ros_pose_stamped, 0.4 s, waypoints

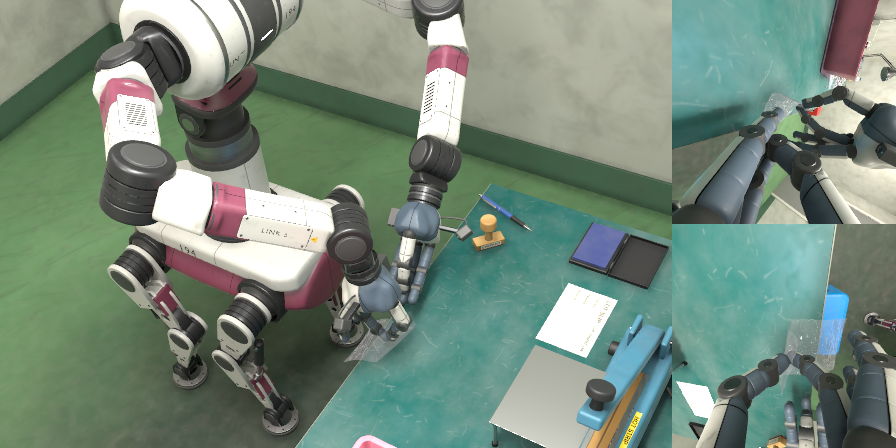R 642 -312 57, 19 6 -98, -98 -7 -19, 0, tips 0 -3 142, 23 78 145, 0 10 150, -23 78 145. L 611 -219 66, 14 -84 -53, 9 -52 85, 0, tips 0 -23 137, 23 -9 156, 0 -32 157, -23 -9 156. Camera 1226 -1113 1268, -46 56 -69, 83 54 -12
right_pose: {position: {x: 0.6419, y: -0.3125, z: 0.0571}, orientation: {x: -0.731, y: 0.675, z: -0.048, w: 0.087}}
right_gripper: {position: 0.0000}
right_thumb: {thumb_x: 0.0000, thumb_y: -0.0028, thumb_z: 0.1422}
right_index: {index_x: 0.0230, index_y: 0.0779, index_z: 0.1450}
right_middle: {middle_x: 0.0000, middle_y: 0.0100, middle_z: 0.1503}
right_ring: {ring_x: -0.0230, ring_y: 0.0780, ring_z: 0.1452}
left_pose: {position: {x: 0.6114, y: -0.2192, z: 0.0662}, orientation: {x: 0.871, y: 0.075, z: 0.041, w: 0.483}}
left_gripper: {position: 0.0000}
left_thumb: {thumb_x: 0.0000, thumb_y: -0.0228, thumb_z: 0.1372}
left_index: {index_x: 0.0230, index_y: -0.0092, index_z: 0.1556}
left_middle: {middle_x: 0.0000, middle_y: -0.0324, middle_z: 0.1572}
left_ring: {ring_x: -0.0230, ring_y: -0.0094, ring_z: 0.1556}

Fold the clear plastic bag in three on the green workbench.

right_pose: {position: {x: 0.6398, y: -0.3124, z: 0.0558}, orientation: {x: -0.730, y: 0.675, z: -0.052, w: 0.093}}
right_thumb: {thumb_x: 0.0000, thumb_y: 0.0021, thumb_z: 0.1402}
right_index: {index_x: 0.0230, index_y: 0.0775, index_z: 0.1451}
right_middle: {middle_x: 0.0000, middle_y: -0.0140, middle_z: 0.1379}
right_ring: {ring_x: -0.0230, ring_y: 0.0777, ring_z: 0.1453}
left_pose: {position: {x: 0.6114, y: -0.2192, z: 0.0667}, orientation: {x: 0.871, y: 0.074, z: 0.040, w: 0.483}}
left_thumb: {thumb_x: 0.0000, thumb_y: -0.0312, thumb_z: 0.1300}
left_index: {index_x: 0.0230, index_y: -0.0090, index_z: 0.1554}
left_middle: {middle_x: 0.0000, middle_y: -0.0181, middle_z: 0.1551}
left_ring: {ring_x: -0.0230, ring_y: -0.0090, ring_z: 0.1554}
